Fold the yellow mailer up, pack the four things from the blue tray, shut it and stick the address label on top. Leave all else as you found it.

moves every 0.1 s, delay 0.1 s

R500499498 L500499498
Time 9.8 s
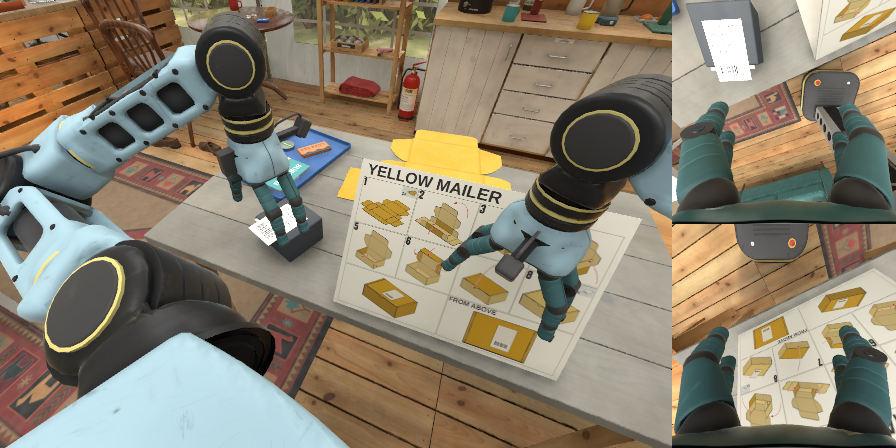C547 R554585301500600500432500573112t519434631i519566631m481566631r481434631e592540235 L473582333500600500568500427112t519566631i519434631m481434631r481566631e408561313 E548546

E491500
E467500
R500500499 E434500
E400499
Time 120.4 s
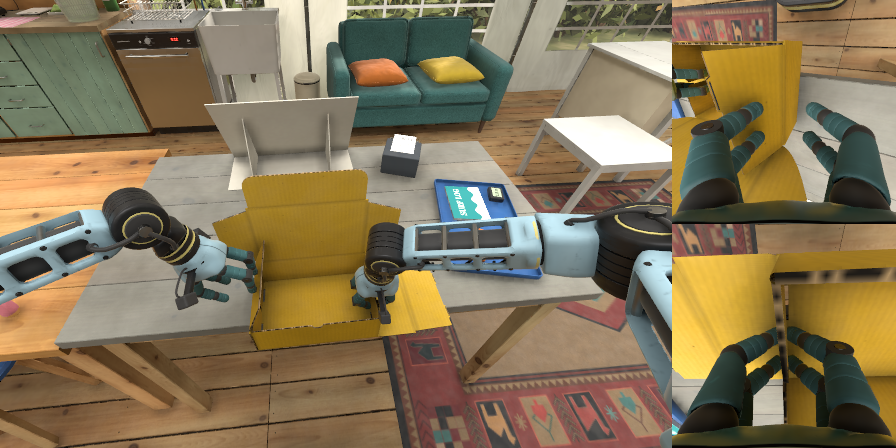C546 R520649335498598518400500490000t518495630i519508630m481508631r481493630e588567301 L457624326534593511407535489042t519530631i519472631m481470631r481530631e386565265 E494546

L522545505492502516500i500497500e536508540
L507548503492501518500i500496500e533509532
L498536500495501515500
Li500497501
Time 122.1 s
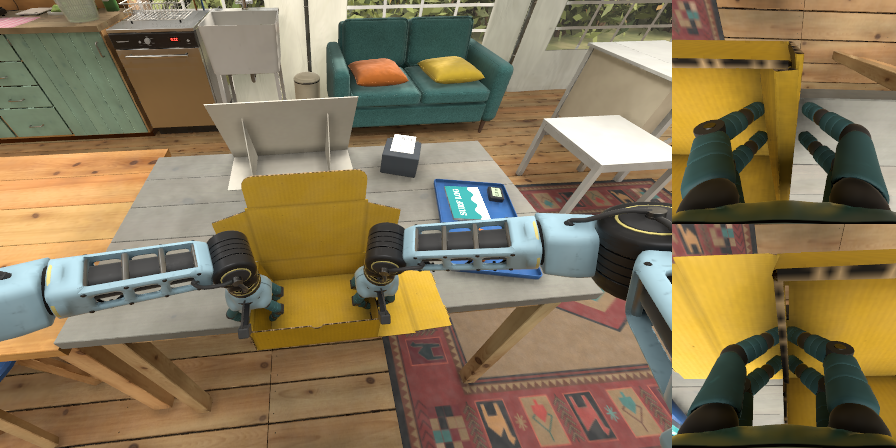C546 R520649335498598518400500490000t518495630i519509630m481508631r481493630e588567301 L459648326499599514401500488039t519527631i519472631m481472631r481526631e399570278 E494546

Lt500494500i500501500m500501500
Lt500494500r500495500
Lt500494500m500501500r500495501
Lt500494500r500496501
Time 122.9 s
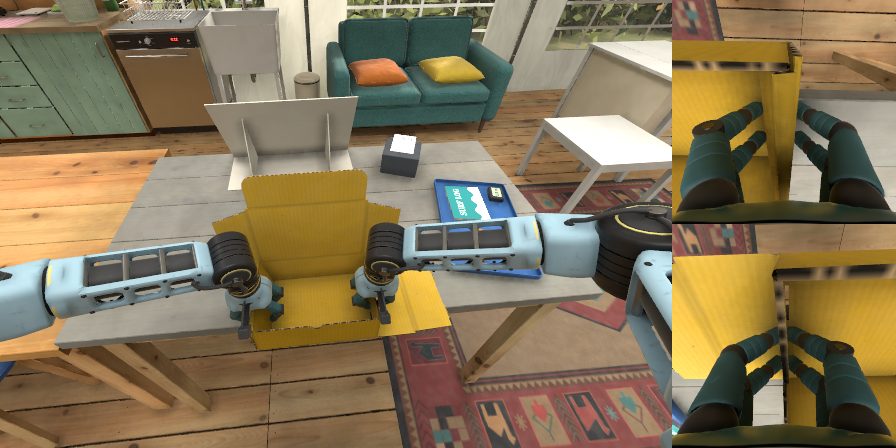C546 R520649335498598518400500490000t518495630i519509630m481508631r481493630e588567301 L459648326499599514401500488025t519513631i519471632m481472631r481516631e399570278 E494546

Lt500499500r500494500
Lr500494499
Lr500496500
Lt500487494i500517495m500517495r500485492
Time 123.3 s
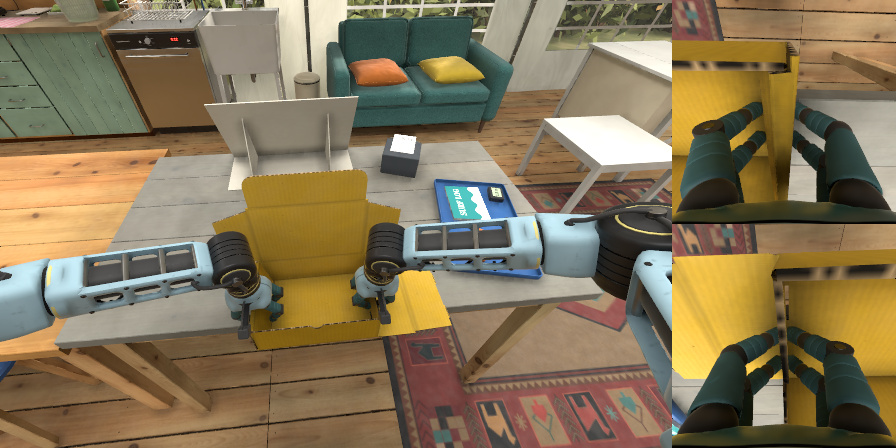C546 R520649335498598518400500490000t518495630i519508630m481508631r481493630e588567301 L459648326499599514401500488024t519511632i519471632m481472631r481511632e399570278 E494546

Lt500477488i500533487m500532487r500471482
Lt500472483i500541479m500541479r500462471
Rt500506497i500489496 Lt500478486i500528485m500529484r500469476
Lm500528485
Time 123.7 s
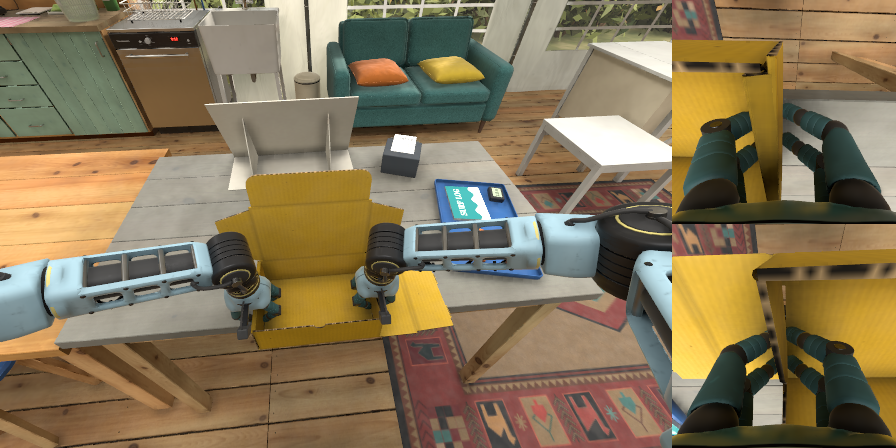C546 R520649335498598518400500490000t518494630i519508630m481508631r481493630e588567301 L459648325498599514401500488003t519503628i519484628m481484628r481503628e399570278 E494546

Lt500480487
hold
hold
L501500500500500500500
hold
hold
hold
L501500500
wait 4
Lt500489494i500515494m500515493r500483490
Lt500499500i500499500m500501500r500501500
Ri500491497 Lt500502500i500498500m500498500r500502500
Lt500504500i500496500m500496500r500504500
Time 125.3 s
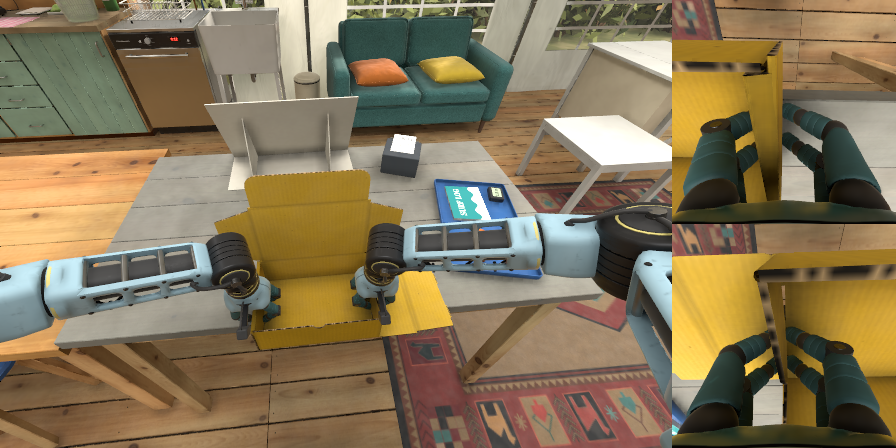C546 R520649335498598518400500490000t518494630i519508630m481508631r481493630e588567301 L458649326498599514401500488006t519504629i519482629m481482629r481504629e399570278 E494546

Lt500511501i500493501m500493501r500511501
Lt500514501i500491501m500491501r500514501
Lt500511502i500491502m500491502r500511502
Li500492502m500492502
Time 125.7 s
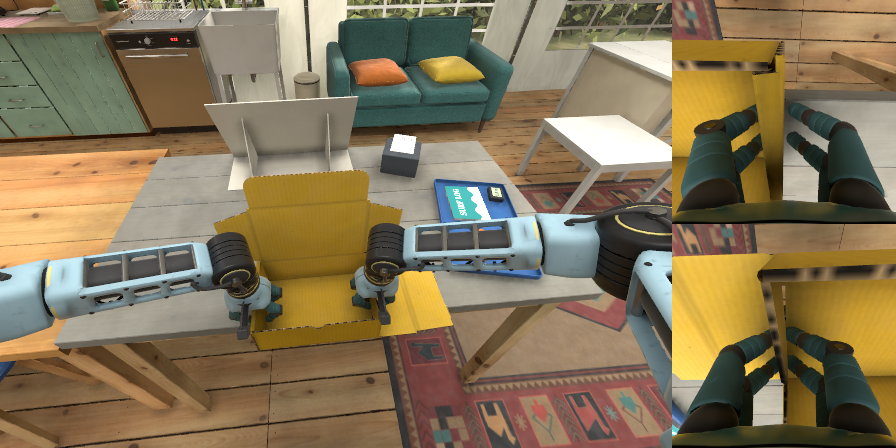C546 R520650335498598518400499490000t518494630i519508630m481508631r481493630e588567301 L458649326498599514401500488027t519517630i519474630m481474630r481516630e399570278 E494546

Li500494502m500496501
Lm500500501
Li500499500m500502500r500501500
Li500502500m500503500
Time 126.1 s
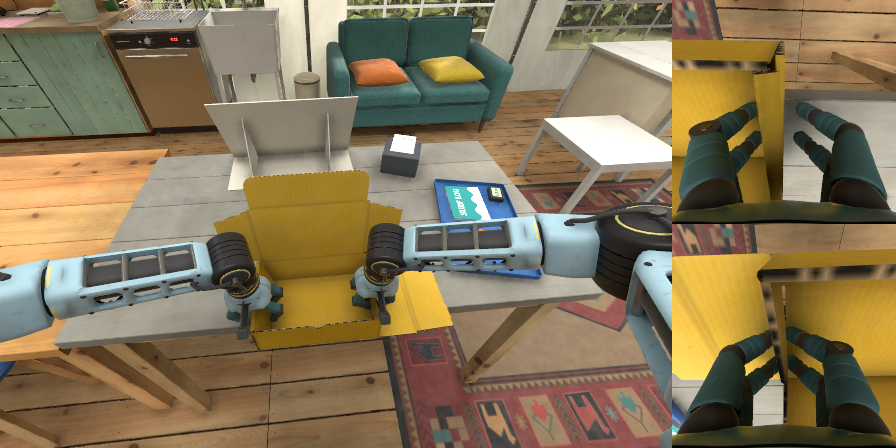C546 R520650335498598518400499490000t518494630i519508630m481508631r481493630e588567301 L458649326498599514401500488037t519520631i519467632m481469631r481519631e399570278 E494546

Li500504499
Lm500503499
Lm500503499
Li500503500m500503500
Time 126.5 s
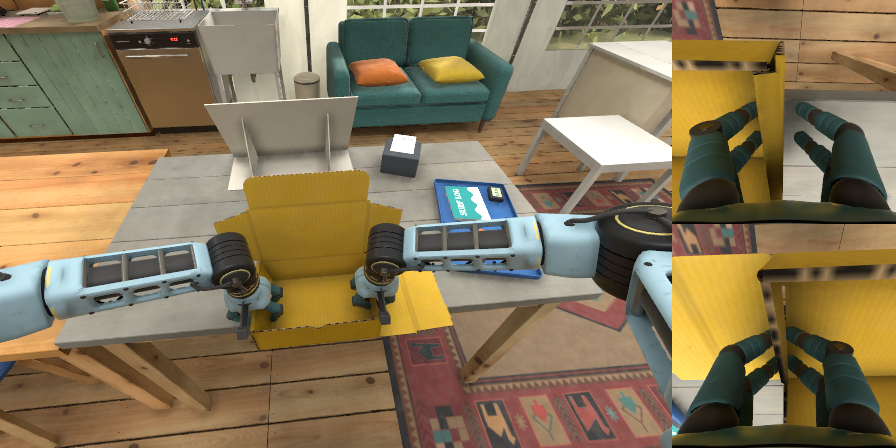C546 R520649335498598518400499490000t518494630i519508630m481508631r481493630e588567301 L458649326498599514401500488035t519520631i519469631m481470631r481520631e399570278 E494546

Li500503500m500503500
L499499500i500503500
hold
hold
